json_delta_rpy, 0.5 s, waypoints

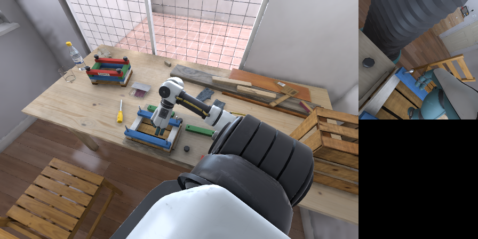R 370 -334 152, 31 -4 -95, -33 93 -15, 49, tips 15 15 124, 24 79 125, 6 78 125, -10 40 64, -21 39 59. Base. Head -51 54. Camera 37 -62 793, 37 -45 -81, -77 -64 0

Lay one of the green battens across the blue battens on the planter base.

{"arm": {"position": {"x": -117.5, "y": -158.3, "z": -48.6}, "rotation": {"roll": 7.9, "pitch": 0.8, "yaw": 3.1}, "grip": 0.50, "thumb": {"thumb_x": 0.4, "thumb_y": -0.1, "thumb_z": 0.3}, "index": {"index_x": 0.0, "index_y": -0.2, "index_z": 0.0}, "middle": {"middle_x": 0.0, "middle_y": -0.1, "middle_z": 0.0}, "ring": {"ring_x": 0.0, "ring_y": 0.0, "ring_z": 1.4}, "little": {"little_x": 0.0, "little_y": -0.4, "little_z": 0.7}}, "base": {"forward": 0.2, "left": 0.1, "turn_left": 0.0}}
